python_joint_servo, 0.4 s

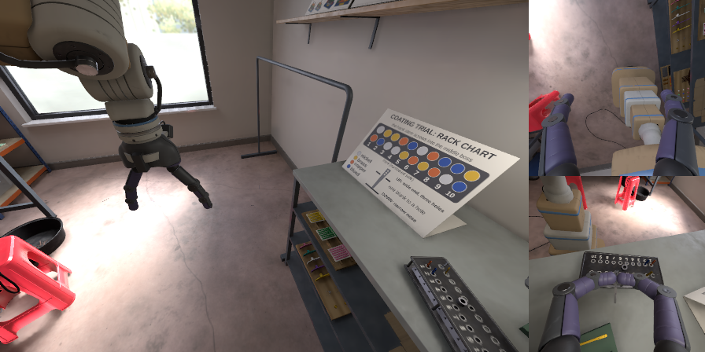R joints 31 107 -48 90 -67 64 87, 236 -480 956, 15 75 -64, 99 -9 13, 0, tips 0 -9 131, 0 7 131. L joints 140 13 -122 92 -71 46 -107, 400 177 1058, 0 0 -100, 0 -100 0, 126, tips 0 75 146, 0 -74 147. Torso joints 450. Base. Head -2 36. Camera 112 -6 1335, 81 -2 -59, -3 -100 0
right.servo_j([0.541, 1.864, -0.830, 1.565, -1.177, 1.124, 1.512])
right.gripper.move(0.000)
right.move_thumb(0.000, -0.009, 0.131)
right.move_index(0.000, 0.007, 0.131)
left.servo_j([2.448, 0.234, -2.122, 1.608, -1.237, 0.800, -1.864])
left.gripper.move(0.126)
left.move_thumb(0.000, 0.075, 0.146)
left.move_index(0.000, -0.074, 0.147)
torso.move(0.450)
base.move(0.000, 0.000, 0.000)
head.move(-0.032, 0.631)

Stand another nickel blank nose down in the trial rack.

right.servo_j([0.848, 1.636, -1.208, 1.529, -0.689, 1.223, 2.061])
right.move_thumb(0.000, -0.004, 0.127)
right.move_index(0.000, -0.001, 0.126)
left.servo_j([2.448, 0.236, -2.121, 1.610, -1.237, 0.799, -1.862])
